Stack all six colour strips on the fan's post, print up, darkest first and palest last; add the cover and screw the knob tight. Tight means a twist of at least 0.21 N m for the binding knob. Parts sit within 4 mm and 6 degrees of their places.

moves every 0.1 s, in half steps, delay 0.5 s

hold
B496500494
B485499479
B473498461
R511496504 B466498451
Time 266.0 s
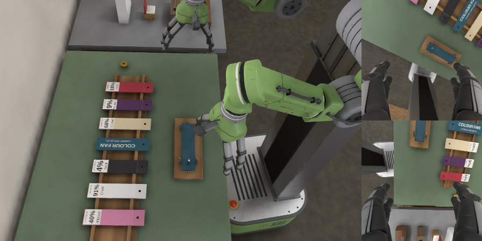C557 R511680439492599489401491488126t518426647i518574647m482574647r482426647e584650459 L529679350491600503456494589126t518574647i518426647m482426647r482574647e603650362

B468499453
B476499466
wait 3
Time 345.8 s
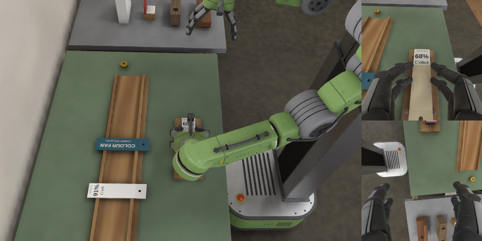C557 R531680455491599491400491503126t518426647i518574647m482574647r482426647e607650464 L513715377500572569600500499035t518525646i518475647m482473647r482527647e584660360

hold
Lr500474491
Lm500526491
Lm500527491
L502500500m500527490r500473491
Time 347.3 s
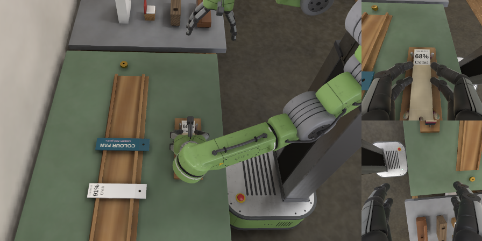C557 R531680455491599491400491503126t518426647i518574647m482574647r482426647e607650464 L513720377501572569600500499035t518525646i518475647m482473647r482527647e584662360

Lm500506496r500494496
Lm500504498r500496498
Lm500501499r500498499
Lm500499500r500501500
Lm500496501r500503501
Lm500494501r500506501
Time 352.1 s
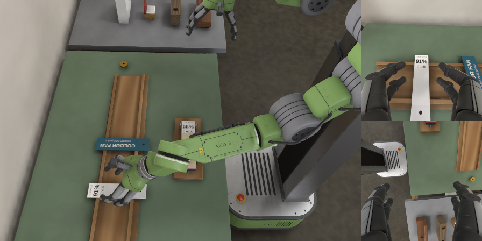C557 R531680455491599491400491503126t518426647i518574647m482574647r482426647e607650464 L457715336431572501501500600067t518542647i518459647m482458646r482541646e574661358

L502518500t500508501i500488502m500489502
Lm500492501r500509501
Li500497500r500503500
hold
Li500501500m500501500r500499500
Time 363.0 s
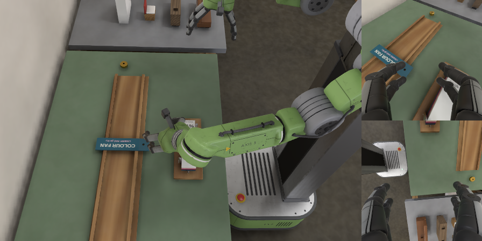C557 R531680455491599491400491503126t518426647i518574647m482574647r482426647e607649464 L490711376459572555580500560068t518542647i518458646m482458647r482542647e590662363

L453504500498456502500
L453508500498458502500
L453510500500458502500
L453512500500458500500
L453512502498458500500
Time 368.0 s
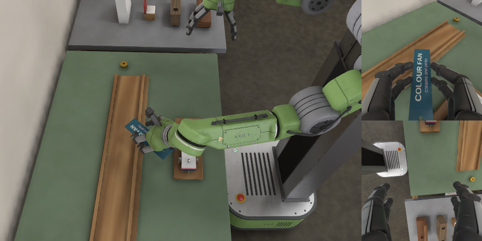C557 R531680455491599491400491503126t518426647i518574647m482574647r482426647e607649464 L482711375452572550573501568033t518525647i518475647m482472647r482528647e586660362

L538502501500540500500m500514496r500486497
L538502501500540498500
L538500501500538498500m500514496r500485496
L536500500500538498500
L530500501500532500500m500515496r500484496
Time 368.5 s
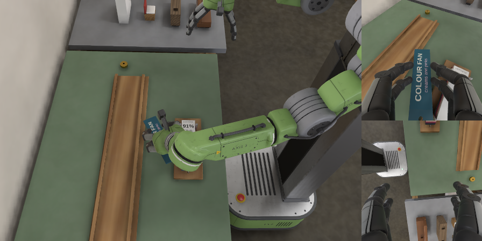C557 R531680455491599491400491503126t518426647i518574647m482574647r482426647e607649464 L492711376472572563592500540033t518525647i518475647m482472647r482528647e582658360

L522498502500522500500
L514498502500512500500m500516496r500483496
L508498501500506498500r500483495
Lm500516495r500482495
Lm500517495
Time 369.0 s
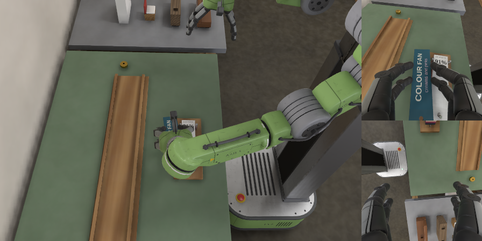C557 R531680455491599491400491503126t518426647i518574647m482574647r482426647e607649464 L502712376495572569600500507033t518525647i518475647m482473647r482528647e577656358

Lr500482495
Lr500481495
L504500501m500518495r500481494
L518500501r500480494
L534500504m500519495
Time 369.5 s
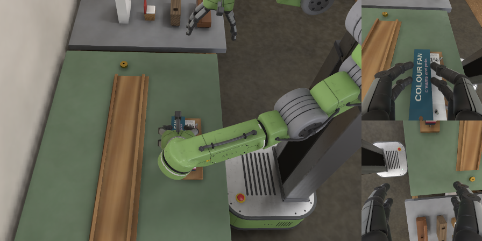C557 R531680455491599491400491503126t518426647i518574647m482574647r482426647e607649464 L504712376501572569600500499033t518525647i518475647m482473647r482528647e576656357

L543502507m500519494r500480494
L541502507r500479494
L526506504m500520494
L510508502
L502510500m500521494r500478493
L500510500
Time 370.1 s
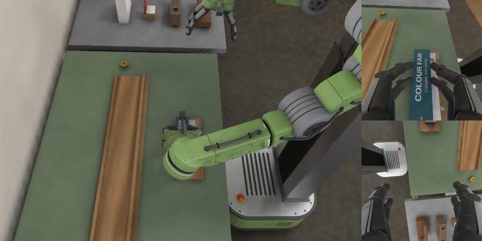C557 R531680455491599491400491503126t518426647i518574647m482574647r482426647e607649464 L508712376501572569600500499033t518525647i518475647m482473647r482527647e579656358

L500506500m500521493
L500502502m500522493r500477493
L500502500
L503502496
Lm500523493r500476492
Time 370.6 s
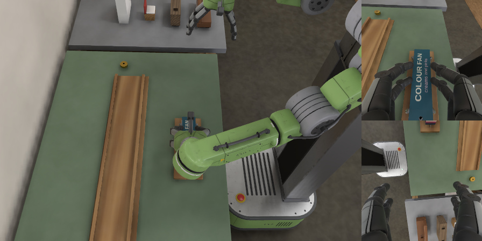C557 R531680455491599491400491503126t518426647i518574647m482574647r482426647e607649464 L513714377501572569600499499033t518525647i518475647m482473647r482527647e584657360

L504502499
L504502503
L503504505m500524492r500475492
hold
L500502500m500525492
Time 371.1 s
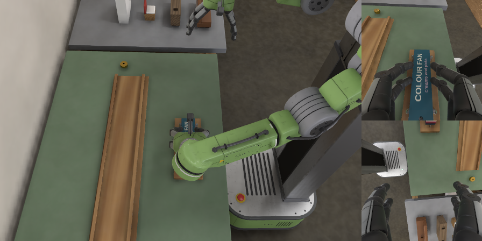C557 R531680455491599491400491503126t518426647i518574647m482574647r482426647e607649464 L513715377501572569600500499033t518525647i518475647m482473647r482527647e583657359

Lr500474491
hold
L502500500m500526492
Lm500526491
L502500500r500473491
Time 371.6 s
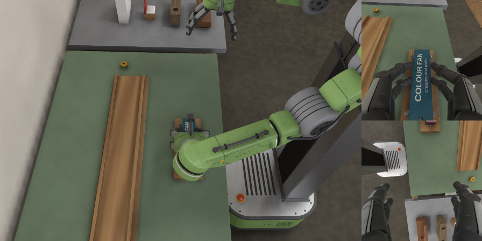C557 R531680455491599491400491503126t518426647i518574647m482574647r482426647e607649464 L513716377501572569600499499033t518525647i518475647m482473647r482527647e584658360

L502504500m500527491
L502508500r500473490
L502508500r500472490
Lm500528490
hold
hold
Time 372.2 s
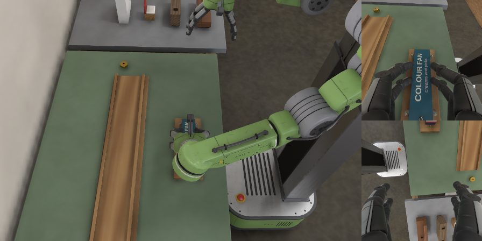C557 R531680455491599491400491503126t518426647i518574647m482574647r482426647e607649464 L513717377501572569600500499033t518525647i518475647m482473647r482527647e584658360

Lt500506500i500494500m500523491r500477491
Lt500511500i500489500m500517493r500483493
Lt500516500i500484500m500509495r500491495
L502500500m500506497r500494497
Lm500504498r500496498
Lm500501499r500499499
Lm500499500r500501500
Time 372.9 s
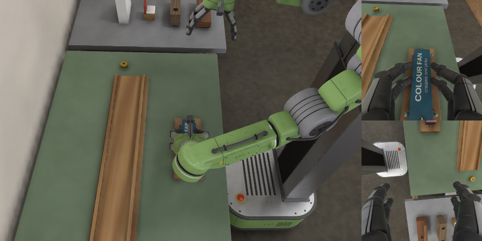C557 R531680455491599491400491503126t518426647i518574647m482574647r482426647e607649464 L513718377501572569600500499036t518526647i518474647m482473647r482527647e583658359

Lm500497500r500503500
Lm500495501r500506501
Lm500492501r500509501
Lm500490502r500510502
Lm500492501r500508501
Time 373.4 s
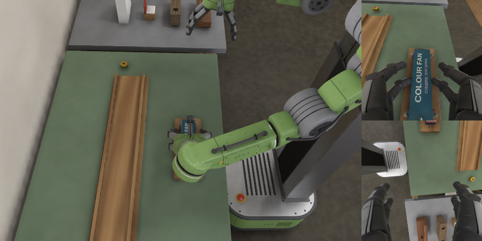C557 R531680455491599491400491503126t518426647i518574647m482574647r482426647e607649464 L513718377501572569600500499067t518542647i518459647m482471645r482529645e583658359

hold
hold
L502484498
L501460494m500499500
L497442473500496502500
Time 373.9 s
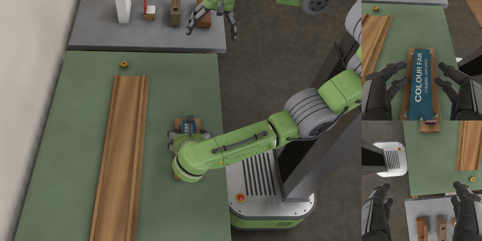C557 R531680455491599491400491503126t518426647i518574647m482574647r482426647e607649464 L513718377501572569600500499067t518542647i518459647m482462646r482539646e583658359

L488440437500490500500
L483444410502486500500
L479448397502486500500
L479448395502486500500
L481450397502484500500
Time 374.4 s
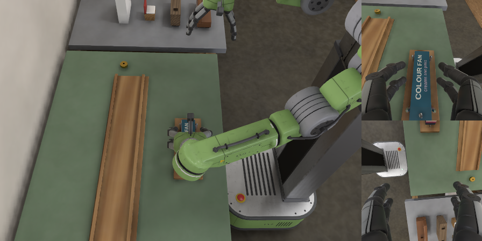C557 R531680455491599491400491503126t518426647i518574647m482574647r482426647e607649464 L512713376500572569600500500067t518542647i518459647m482459647r482542646e584657360

L481450399500484500500
L481450399500484500500
L483454408500486500500
L487462425500488500500
L492474452500492500500
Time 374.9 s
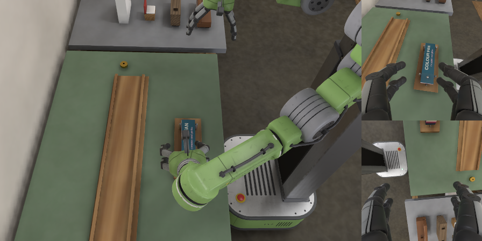C557 R531680455491599491400491503126t518426647i518574647m482574647r482426647e607649464 L507699352491571570599500512067t518542647i518459647m482458647r482542646e578649352

L497486479
hold
hold
hold
hold
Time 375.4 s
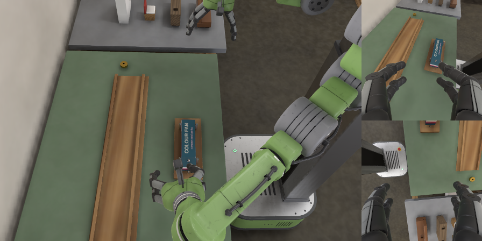C557 R531680455491599491400491503126t518426647i518574647m482574647r482426647e607649464 L502688329483570569597500524067t518542647i518459647m482458647r482542646e570640339

hold
R501502504502500500500
R500506512506498501500
R498510524512496502500
R494516535518494503500
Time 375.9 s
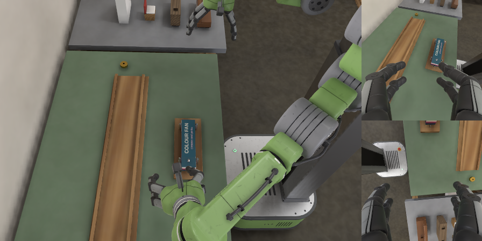C557 R531680455491599491400491503126t518426647i518574647m482574647r482426647e607649464 L501687328482570569597500525067t518542647i518459647m482458647r482542646e569639337

R492522547524492504500
R490524559532490503500e506504501
R488524569538486504500e508502501
R485522579544482503500e510506502
R481518588552478505500
R478510594558474504500
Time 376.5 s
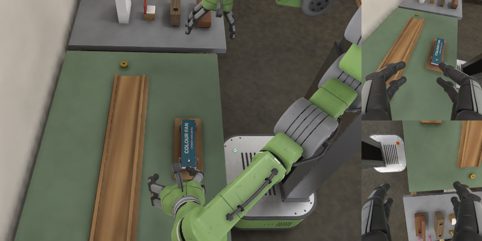C557 R530683460490599500401490499126t518426647i518574647m482574647r482426647e607651464 L501687328482570569597500525067t518542647i518459647m482458647r482542646e569639337

R474502595562470503500e511512504
R468492592567466499500
R463482585571460498500
R455470573576454495500
R448462554581450491500
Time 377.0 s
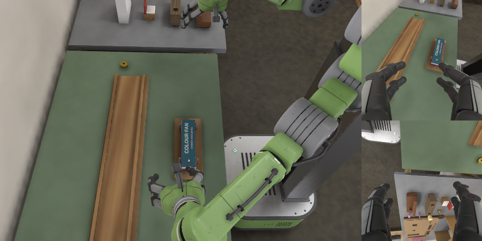C557 R525688481485593534402491480126t518426647i518574647m482574647r482426647e609653464 L501687328482570569597500525067t518542647i518459647m482458647r482542646e569639337

R440458532583446490500
R432460507586440484500
R428468484587438480500
R409450460586438486500
R391418439586440494500
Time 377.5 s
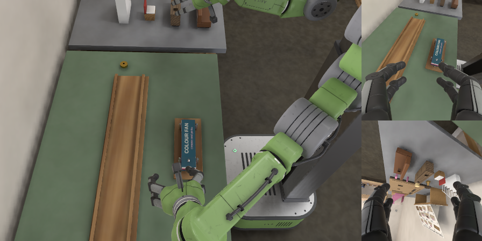C557 R515683503468560574415517449126t518426647i518574647m482574647r482426647e611657465 L501687328482570569597500525067t518542647i518459647m482458647r482542646e569639337

R382400417585440498500
R388410396584442496500
R398434383585444492500
R410458375585446488500
R422486375584448482500
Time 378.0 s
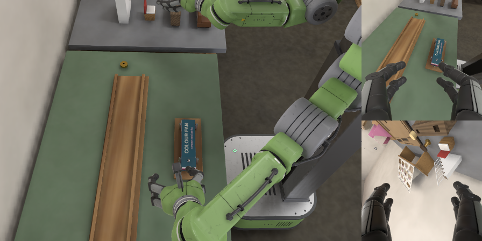C557 R497673503437514576448565444126t518426647i518574647m482574647r482426647e613660466 L501687328482570569597500525067t518542647i518459647m482458647r482542646e569639337

R431514381585452478500
R441538393584456474500
R451558408582458469500
R460572426579464467500 Le500516500
R468584448577468466500
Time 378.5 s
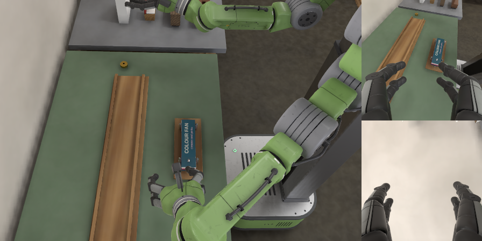C557 R468652476408478533472595487126t518426647i518574647m482574647r482426647e602665464 L501687328482570569597500525067t518542647i518459647m482458647r482542646e569639337

R477590468573472464500
R485592491567476463500
R492588509563482464500
R498582524559486465500
R504572533554488467500
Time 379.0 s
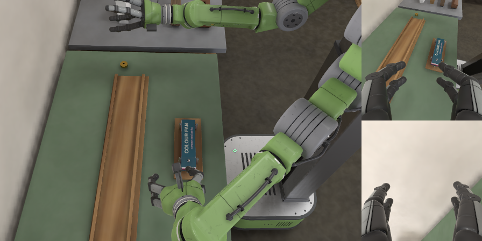C557 R452664449401496486490587549126t518426647i518574647m482574647r482426647e591664463 L501687328482570569597500525067t518542647i518459647m482458647r482542646e569640337

R507562542548490468500
R509554544544494471500
R509540544539496474500
R511532540532498477500
R512524539525498482500
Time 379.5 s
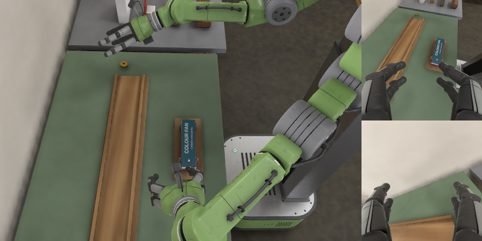C557 R448690447412542479498542591126t518426647i518574647m482574647r482426647e580658463 L501687328482570569597500525067t518542647i518459647m482458647r482542646e569641337

R511518532521498485500
R508510524514500488500
R506506513509500493500
R503502507
hold
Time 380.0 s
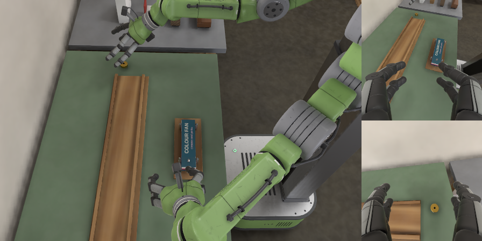C557 R451703458426567493499509600126t518426647i518574647m482574647r482426647e574655463 L501687328482570569597500525067t518542647i518459647m482458647r482542646e569641337

hold
hold
hold
hold
R504498503
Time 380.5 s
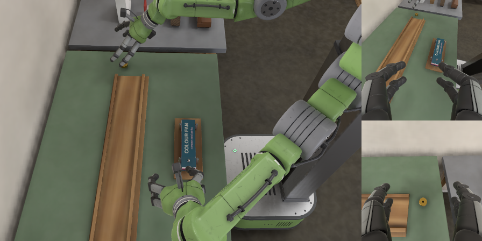C557 R452705462430572499499500600126t518426647i518574647m482574647r482426647e573654463 L501687328482570569597500525067t518542647i518459647m482458647r482542646e569641337

R506498503
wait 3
R500512502t500504500i500496500m500496500r500504500
R498528502t500510500i500490500m500490500r500510500
R496542501t500512500i500489500m500489500r500512500
R495546503t500510500i500489500m500489500r500511500
R497542504500502500500t500507500i500489500m500489500r500511500
